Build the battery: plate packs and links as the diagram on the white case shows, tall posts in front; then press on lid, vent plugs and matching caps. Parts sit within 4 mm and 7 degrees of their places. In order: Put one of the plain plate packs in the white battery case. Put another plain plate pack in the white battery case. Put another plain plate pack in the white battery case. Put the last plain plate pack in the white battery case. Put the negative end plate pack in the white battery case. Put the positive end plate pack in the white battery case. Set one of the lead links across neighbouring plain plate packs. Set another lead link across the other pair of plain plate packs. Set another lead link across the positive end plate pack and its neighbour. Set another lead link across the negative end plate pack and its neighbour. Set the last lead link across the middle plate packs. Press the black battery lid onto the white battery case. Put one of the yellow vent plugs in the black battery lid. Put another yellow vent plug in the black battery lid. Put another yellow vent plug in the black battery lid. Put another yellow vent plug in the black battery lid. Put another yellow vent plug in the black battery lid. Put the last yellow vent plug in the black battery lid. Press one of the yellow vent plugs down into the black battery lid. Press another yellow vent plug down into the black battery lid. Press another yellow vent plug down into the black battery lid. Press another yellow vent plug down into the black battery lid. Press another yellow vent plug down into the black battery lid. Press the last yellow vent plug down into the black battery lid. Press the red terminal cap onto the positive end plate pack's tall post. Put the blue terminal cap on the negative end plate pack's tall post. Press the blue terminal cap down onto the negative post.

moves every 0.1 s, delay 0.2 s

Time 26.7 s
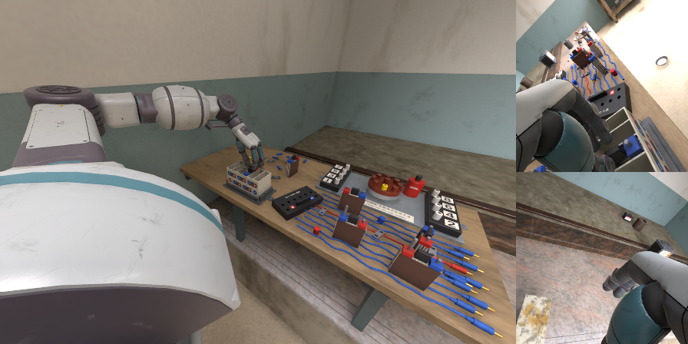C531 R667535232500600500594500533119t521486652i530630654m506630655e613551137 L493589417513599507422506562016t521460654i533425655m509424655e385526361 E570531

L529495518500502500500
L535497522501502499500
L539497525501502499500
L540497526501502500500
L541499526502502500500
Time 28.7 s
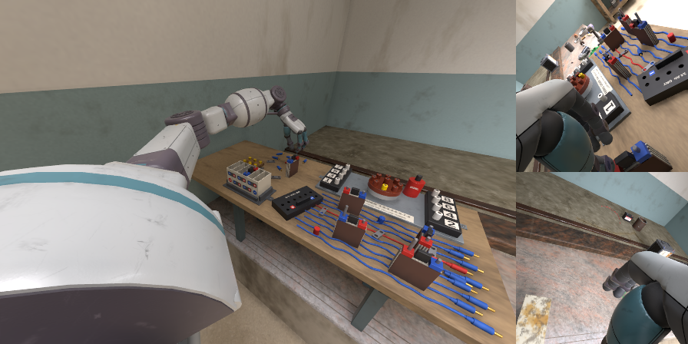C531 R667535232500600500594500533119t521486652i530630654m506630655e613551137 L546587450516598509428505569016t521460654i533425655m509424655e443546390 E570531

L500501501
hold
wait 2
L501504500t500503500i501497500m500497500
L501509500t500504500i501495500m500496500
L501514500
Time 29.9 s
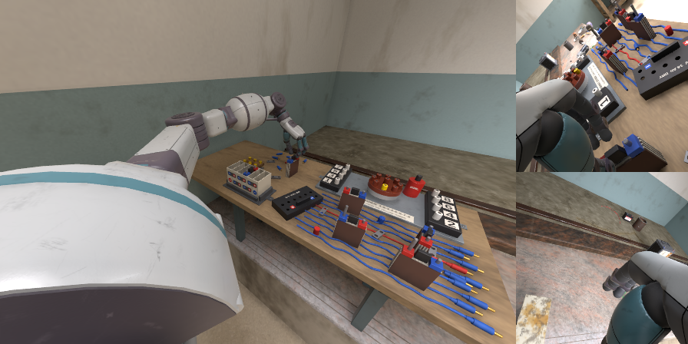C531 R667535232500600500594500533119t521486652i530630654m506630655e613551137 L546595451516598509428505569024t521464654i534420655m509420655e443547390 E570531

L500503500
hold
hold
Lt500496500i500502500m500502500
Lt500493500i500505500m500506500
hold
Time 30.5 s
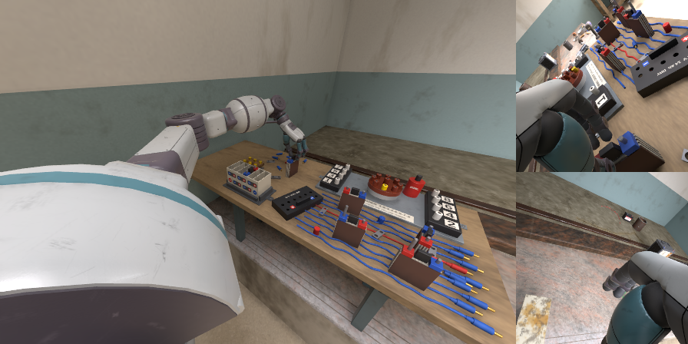C531 R667535232500600500594500533119t521486652i530630654m506630655e613551137 L546597450516598509428505569023t521464654i534420655m509420655e442548390 E570531

Lt500494500i500505500m500506500
Lt500495500i499505500m500506500
Lt500500499i500505500m500506500
Li500505500m500501499
L500501500t500500499i500505500
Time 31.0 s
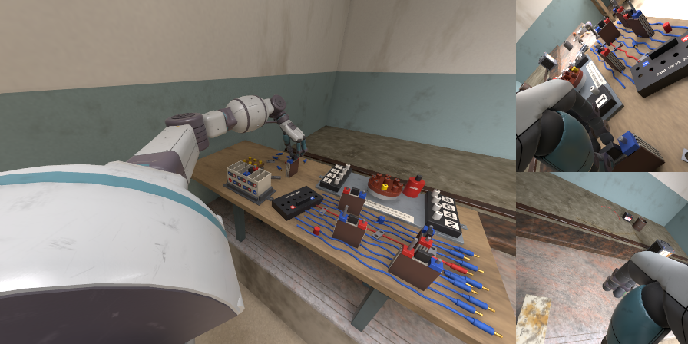C531 R667535232500600500594500533119t521486652i530630654m506630655e613551137 L546596451516598509428505569009t521458654i534428655m510429656e442548390 E570531

L500501500500499501500i500505500
Li500502500m499501500
L500500500500500500500t501489497i499504498m499505498
Lt503478493i497509496m499510496
L500500500t504472489i497513494m499512494
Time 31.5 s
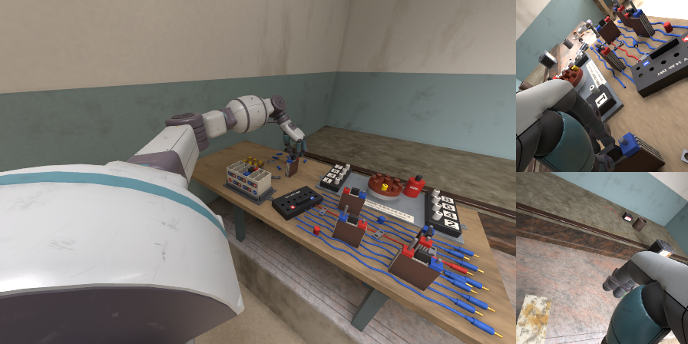C531 R667535232500600500594500533119t521486652i530630654m506630655e613551137 L546597451515598509427505568007t521458653i534432655m509430654e442548390 E570531

L500497500
L500494500i497515494m499510495
L500491500
L500488499t503475491
L500490499
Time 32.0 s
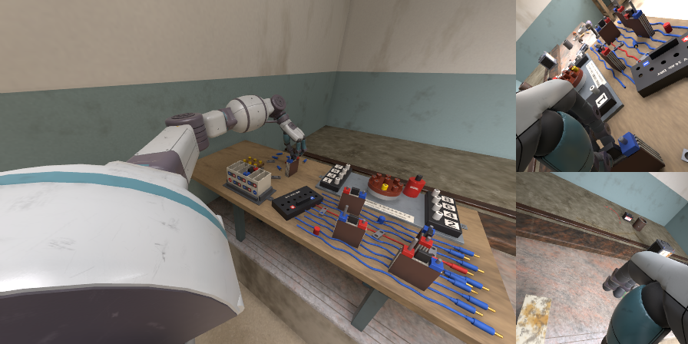C531 R667535232500600500594500533119t521486652i530630654m506630655e613551137 L546596450515598509427505569003t521455652i534431655m509432653e442547390 E570531

L499492499
hold
hold
L500498499
hold
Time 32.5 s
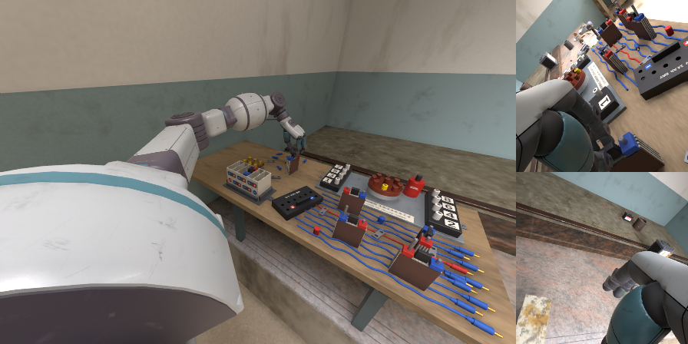C531 R667535232500600500594500533119t521486652i530630654m506630655e613551137 L546593450516598509427505569003t521455653i534431655m509432653e442547390 E570531

L500497498
L500497498
hold
hold
L499492499
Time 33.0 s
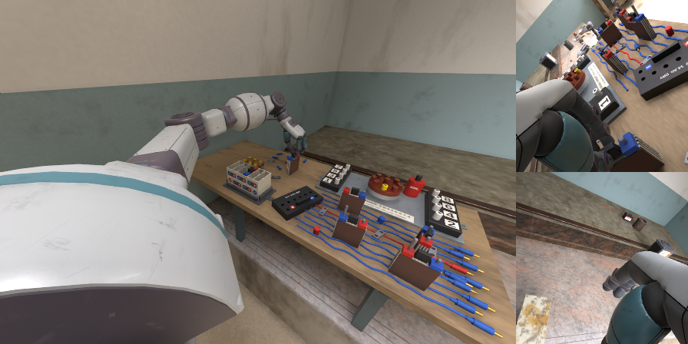C531 R667535232500600500594500533119t521486652i530630654m506630655e613551137 L546593450516598509427505569003t521455653i534431655m509432653e442547390 E570531

L499486499
L496478498
L493472497
L486466494
L478463491499499500500
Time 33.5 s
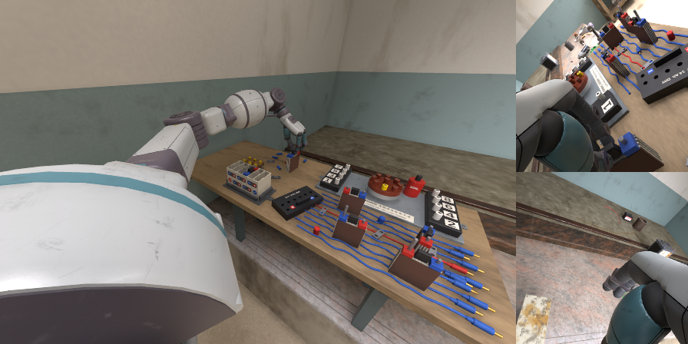C531 R667535232500600500594500533119t521486652i530630654m506630655e613551137 L544584449516598509427505569003t521455653i534431655m509432653e441546390 E570531

L468463488499498500500
L461465485499498500500
L457471483499498500500e457486487
L455476483499498500500e456488484
L453481483499498500500e456488482
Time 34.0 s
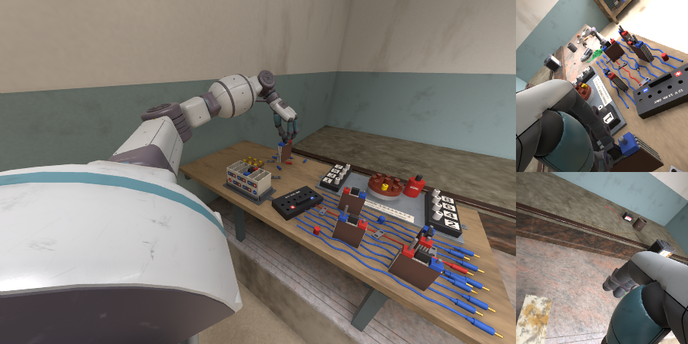C531 R667535232500600500594500533119t521486652i530630654m506630655e613551137 L528569444515598509426505567003t521455653i534431655m509432653e425539385 E570531

L452484482499498500500e455487479
L450488481499498500500e457490478
L450489481498498500500
L450492481498498500500
L451494482499498500500
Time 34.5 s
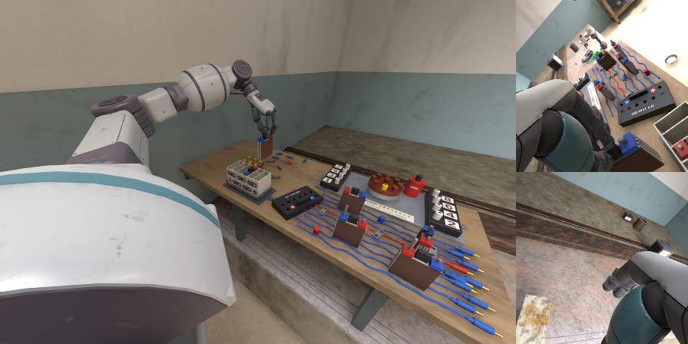C531 R667535232500600500594500533119t521486652i530630654m506630655e613551137 L503562435515598509423506563003t521455653i534431655m509432653e401533374 E570531

L456497484499498500500
L464499486
L475501490
L484502494499499501500
L492501497
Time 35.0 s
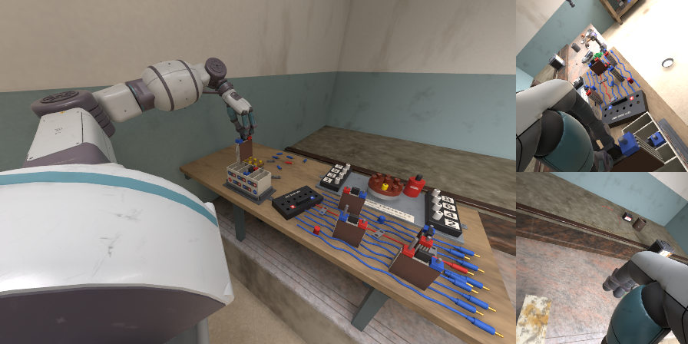C531 R667534232500600500594500533119t521486652i530630654m506630655e613551137 L482562427515598509421507561003t521455653i534431655m509432653e384529361 E570531

hold
hold
hold
L500502500
L500506499
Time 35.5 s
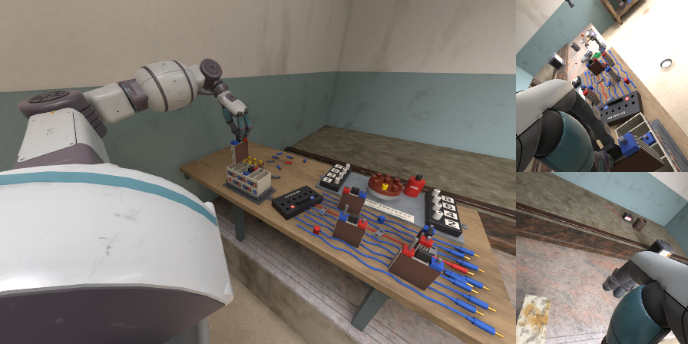C531 R667534232500600500594500533119t521486652i530630654m506630655e613551137 L481562426515599508421507560003t521455653i534431655m509432653e383529360 E570531

L500511499
L500513499
L500513500
L500512499
L500511499t504476490i497516493m499510496
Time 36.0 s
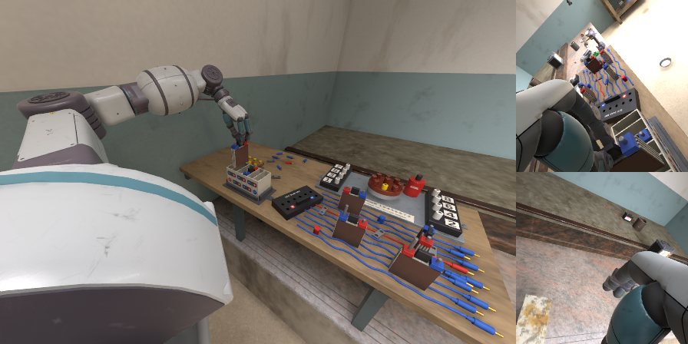C531 R667534232500600500594500533119t521486652i530630654m506630655e613551137 L481570426515599508421507560003t521455653i534431655m509432653e382529359 E570531

L500509500
L499504500
hold
hold
hold
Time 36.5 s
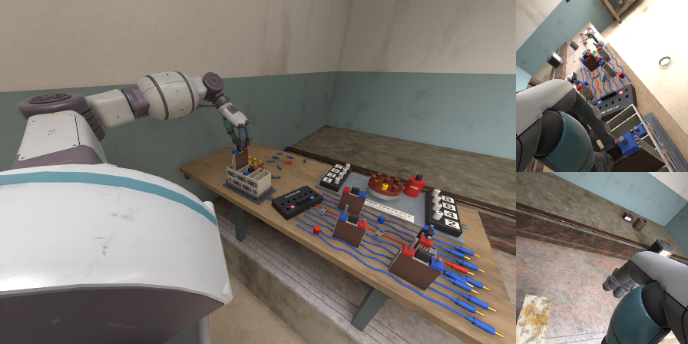C531 R667534232500600500594500533119t521486652i530630654m506630655e613551137 L481573426515599508421507561003t521455653i534432655m509433653e382530359 E570531

L500505499
L500514500
L499522500499500499500
L499526500
L499528500
L500526500
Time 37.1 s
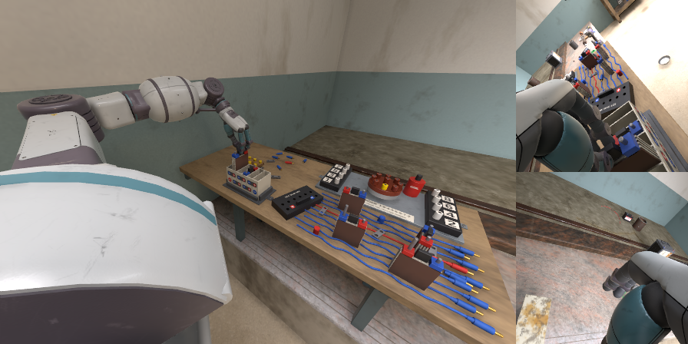C531 R667534232500600500594500533119t521486652i530630654m506630655e613551137 L481580426516598508421508560003t521455652i534432655m509433653e381531359 E570531

L500521499
L500516499
L500510499
L500505499
hold
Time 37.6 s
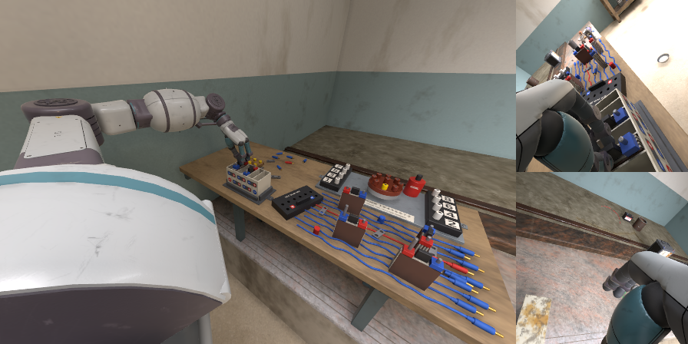C531 R667534232500600500594500533119t521486652i530630654m506630655e613551137 L481593427516598507421508560003t521455652i534432655m509433653e381533359 E570531

hold
hold
L500500500t502487496i498508497m499505498
Lt500501500i500501500m500501500
Li500499500m500499500
hold
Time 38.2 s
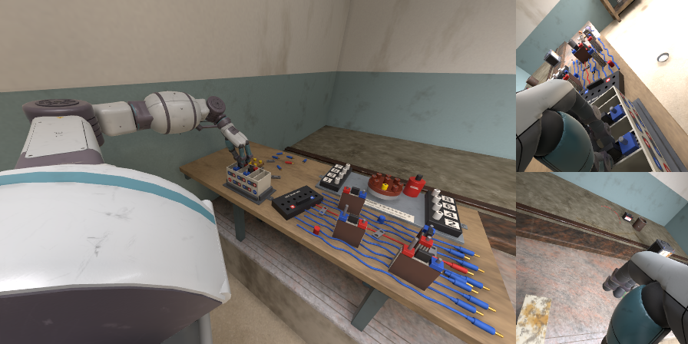C531 R667534232500600500594500533119t521486652i530630654m506630655e613551138 L481594427516598508421508560005t521457653i535431655m509432654e382533359 E570531

Lt500500499i500499500m500498500
Li500499500
Lt500504500i500496500m500495500
Lt500504500i500495499
Lt500503501
Lt500500501i499497500m500497500
L500498500
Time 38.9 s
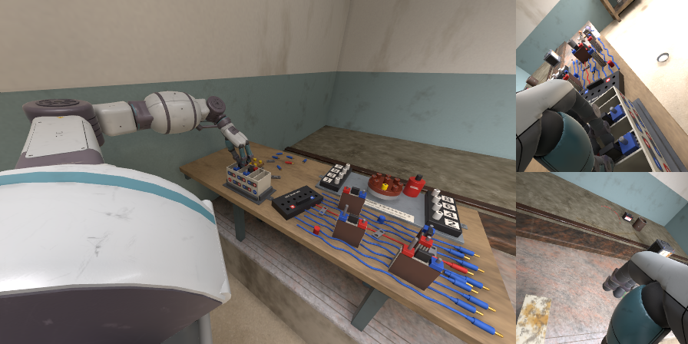C531 R667534232500600500594500533119t521486652i530630654m506630655e613551138 L481594427516598508421508560014t521461652i535426654m509427654e382533360 E570531

L500495500
L499490500m500499501
L499485500e499502500
L505484497500502500500
L515488493500506500500
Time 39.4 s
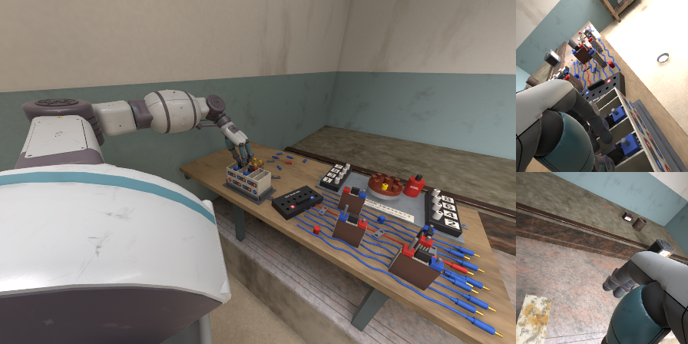C531 R667534232500600500594500533119t521486652i530630654m506630655e613551137 L481591427516598508421508561016t521461653i534424655m509424654e381533359 E570531

L526493489500510500500
L536495487501513500500
L541497484501516501500
L545497482500517500500
L547497481500518500500
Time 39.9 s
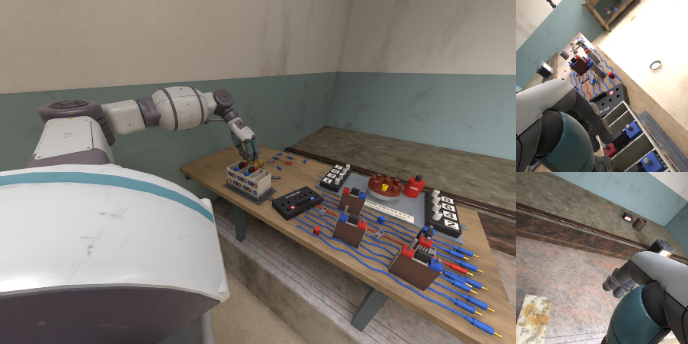C531 R667535232500600500594500533119t521486652i530630654m506630655e613551137 L495587421517598506433507574016t521461653i534424655m509424655e390535366 E570531

L547498480500518500500
L547499480500518500500
L547499481500518500500
L548499481500518500500
L547500480500518500500
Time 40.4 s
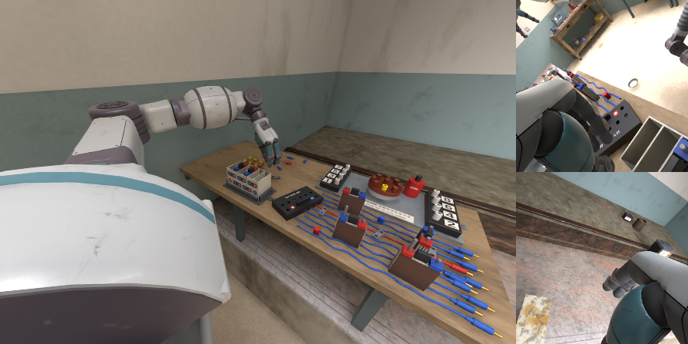C531 R667535232500600500594500533119t521486652i530630654m506630655e613551137 L519586410518598500460507592016t521461653i534424655m509424655e409538379 E570531

L547500480501518500500
L547499480501518500500
L548499480500518500500
L548500480500518500500
L548501481500518499500
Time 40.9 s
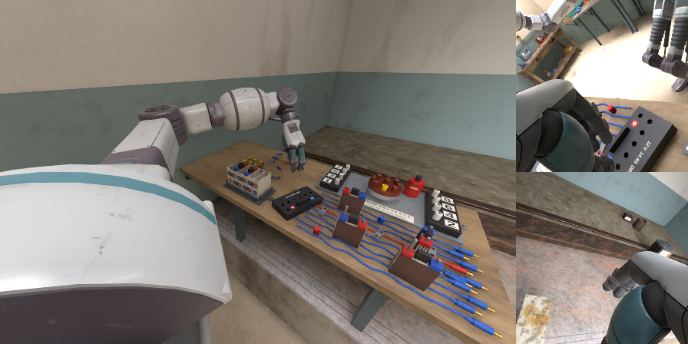C531 R667535232500600500594500533119t521486652i530630654m506630655e613551137 L540585401517598496489506599016t521461653i534424655m509424655e435543388 E570531

L547501481501517499500e557506508
L547500480501517500500e559503505
L547500480501518500500
L548501480500518500500
L548502480500518499500
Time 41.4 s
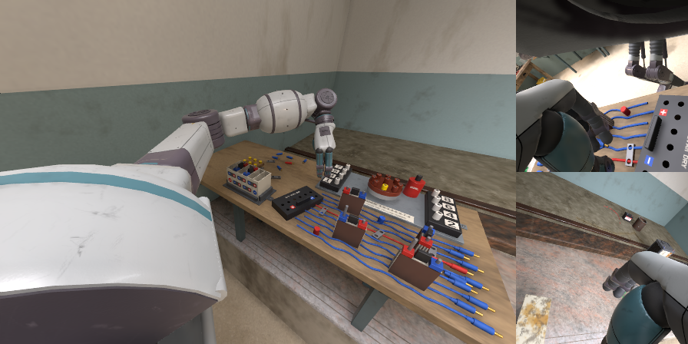C531 R667535232500600500594500533119t521486652i530630654m506630655e613551137 L567585389515598490524506597016t521461653i534424655m509424655e465546392 E570531

L544503481501516499500
L537503484501514500500
L528502488501511500500e537499492
L520502492501508499500e526498494
L512502495501504499500e515497497
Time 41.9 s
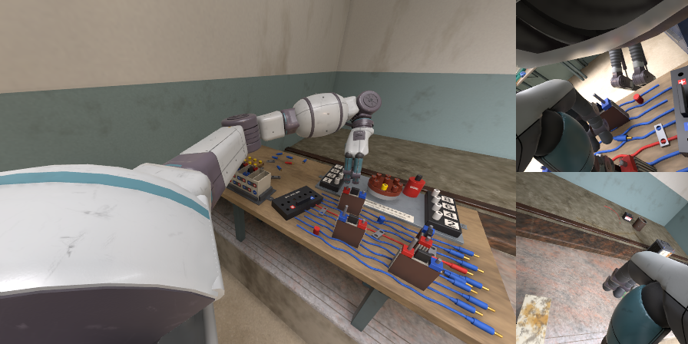C531 R667535232500600500594500533119t521486652i530630654m506630655e613551137 L587586380512598487549506587016t521461653i534424655m509424655e492548388 E570531

Le506500499
L501500500500500500500
hold
hold
L500505500t501503500i500497500m500497500
